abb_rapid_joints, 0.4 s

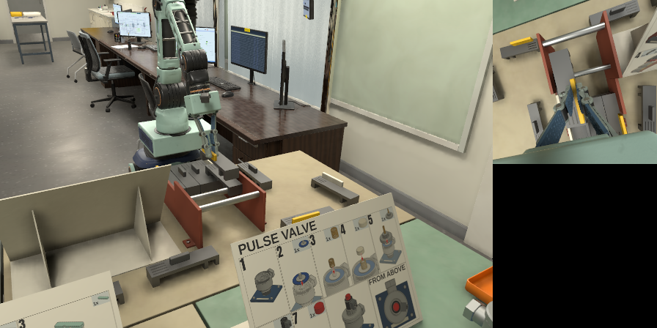R joints 0 0 -5 124 6 38 -10, 460 -21 1065, 31 4 -95, 1 -100 -3, 10. Torso joints 365. Base. Camera 1519 -496 1557, -79 45 -42, 49 87 2
MoveAbsJ [-0.3,0.2,-5.4,123.9,5.8,38.3,-9.6], vmax, fine, tool0;
g_MoveTo 9.6;
Set_torso [364.8];
Set_base [0.0,0.0,0.0];

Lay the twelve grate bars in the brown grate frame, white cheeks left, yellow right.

MoveAbsJ [7.5,1.0,-12.9,128.0,14.4,35.4,-31.3], vmax, fine, tool0;
g_MoveTo 0.0;
